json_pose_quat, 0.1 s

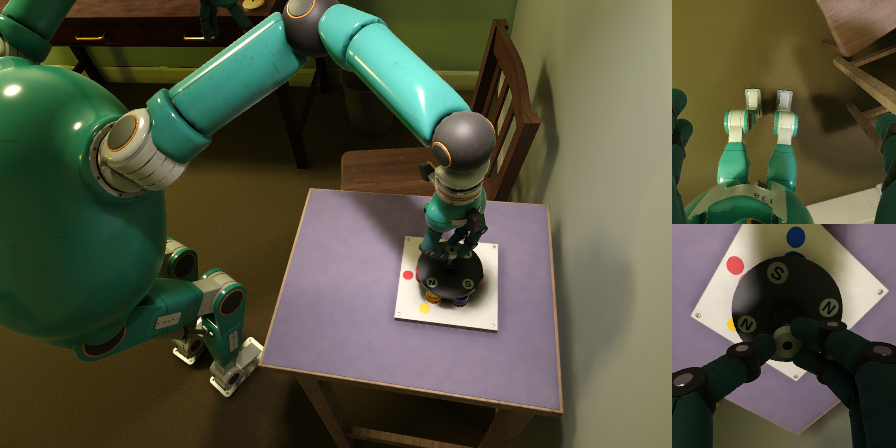R 269 -682 116, 0 0 -100, 91 -40 0, 9, tips 0 -14 145, 12 13 146, -12 13 147. L 433 -77 208, 0 0 -100, 0 -100 0, 126, tips 0 75 145, 12 -74 147, -12 -74 147. Base. Camera -117 -849 768, 41 43 -80, 59 -79 -13
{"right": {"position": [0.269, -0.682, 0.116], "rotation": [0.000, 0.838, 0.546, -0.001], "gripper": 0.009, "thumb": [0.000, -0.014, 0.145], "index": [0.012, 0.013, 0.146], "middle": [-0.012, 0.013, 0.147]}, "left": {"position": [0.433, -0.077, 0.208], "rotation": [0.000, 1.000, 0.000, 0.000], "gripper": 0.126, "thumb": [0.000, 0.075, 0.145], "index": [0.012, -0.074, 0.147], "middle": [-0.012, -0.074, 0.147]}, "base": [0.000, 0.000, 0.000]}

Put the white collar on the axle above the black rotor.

{"right": {"rotation": [0.006, 0.838, 0.546, -0.001], "gripper": 0.000, "thumb": [0.000, -0.004, 0.141], "index": [0.012, 0.005, 0.143], "middle": [-0.012, 0.004, 0.144]}, "left": {"position": [0.432, -0.077, 0.208]}}
